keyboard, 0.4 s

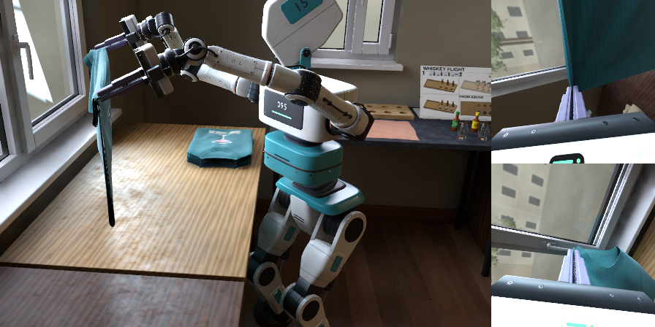R -518 352 1844, -93 36 5, 37 92 12, 4. L -353 353 1246, -88 38 -29, 37 93 10, 3. Base. Camera 1651, 1 39 92, 100 -2 0

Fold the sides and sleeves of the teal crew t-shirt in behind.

R> a1 s1 x1 L> d1 s1 x1
